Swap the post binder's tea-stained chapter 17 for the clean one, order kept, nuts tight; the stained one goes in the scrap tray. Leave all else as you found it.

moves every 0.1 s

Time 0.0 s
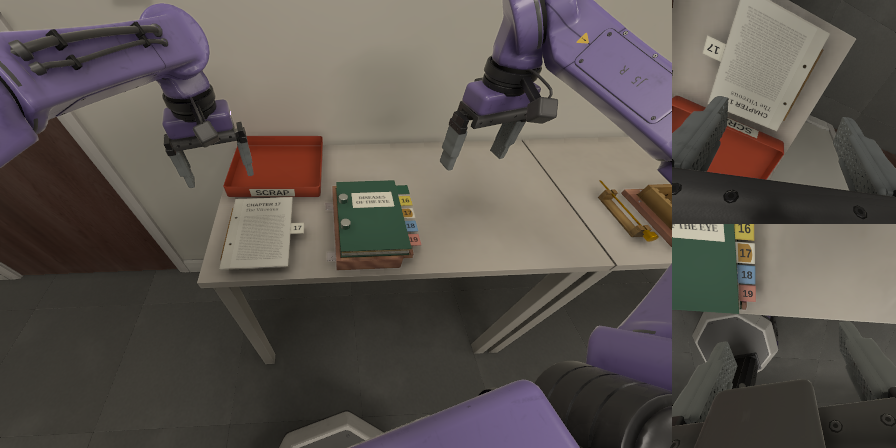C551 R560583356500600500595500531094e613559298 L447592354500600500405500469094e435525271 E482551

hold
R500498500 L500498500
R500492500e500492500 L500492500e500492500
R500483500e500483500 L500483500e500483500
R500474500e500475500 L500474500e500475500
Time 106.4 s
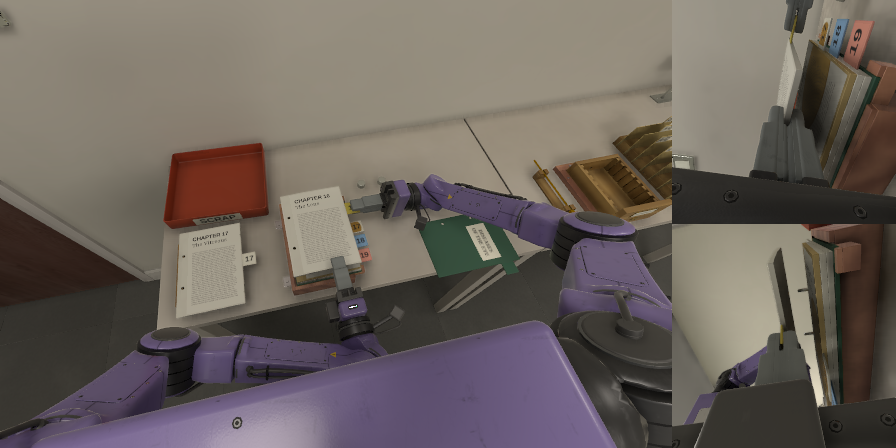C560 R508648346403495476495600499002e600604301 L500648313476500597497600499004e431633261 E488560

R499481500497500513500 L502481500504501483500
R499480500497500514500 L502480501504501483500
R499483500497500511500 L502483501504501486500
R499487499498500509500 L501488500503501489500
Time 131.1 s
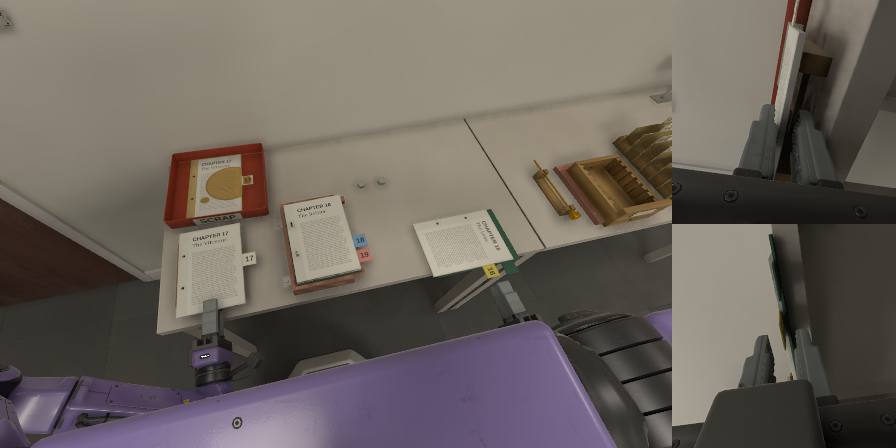C560 R596669306477500597500600500022e629588264 L431664293478500597500600500018e381608246 E488560

hold
hold
hold
hold
L500500500501500501500
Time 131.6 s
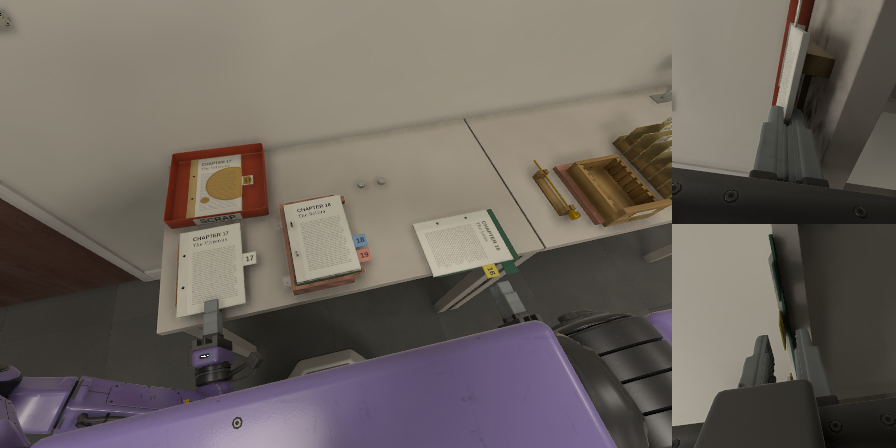C560 R596669306477500597500600500022e629588264 L431663294478499597501600501004e381608246 E488560

L500497500504500502500
L500492500510500503500
L500486500515500504500
L501479499517500504500
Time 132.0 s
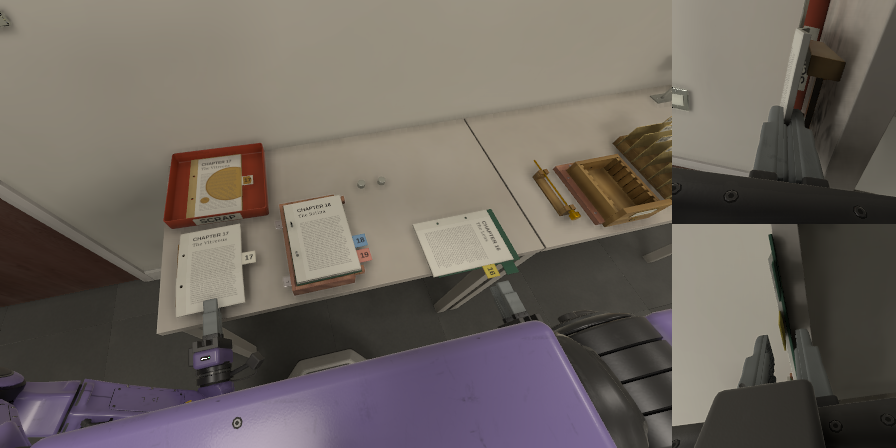C560 R596669306477500597500600500022e629588264 L432660294478488597497599512004e382610244 E488560

L503473499516500504500
L509467501511500502500
L517465504507500501500
L531470509
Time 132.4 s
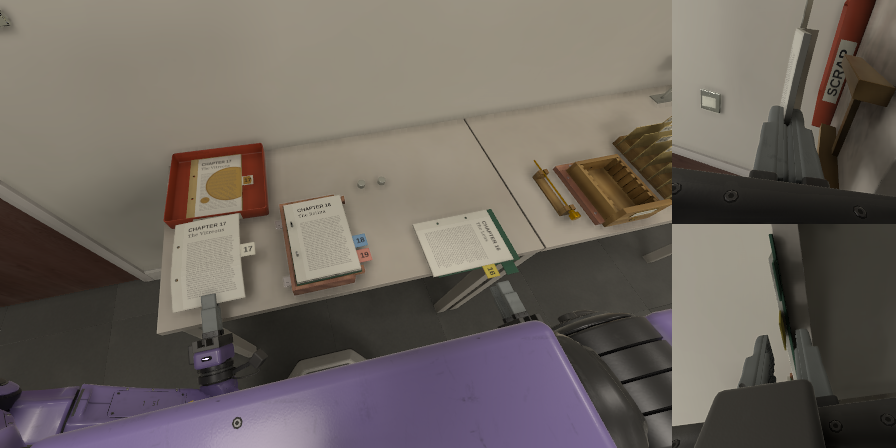C560 R596669306477500597500600500022e629588264 L435650294478476595495597523004e381611241 E488560

L544478513
L556487516
L563492518500500500500
L566495518
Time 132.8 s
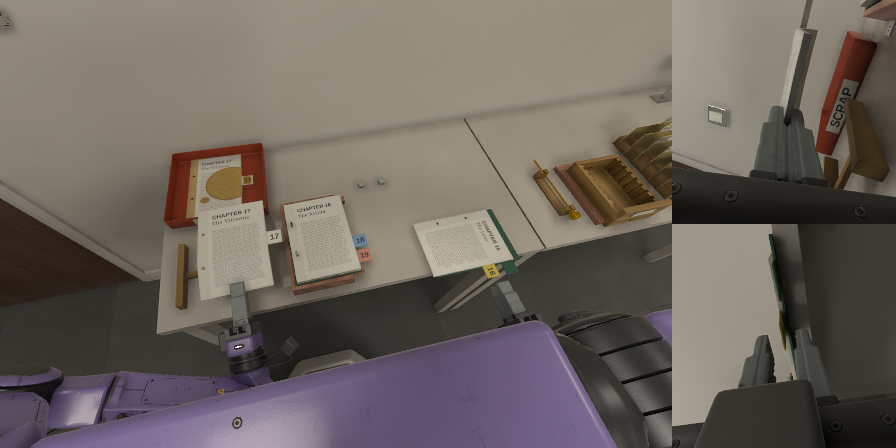C560 R596669306477500597500600500022e629588264 L452646299478475594494597524004e389618245 E488560

L567496519
L568496519500500500500
L568497519
L567497519
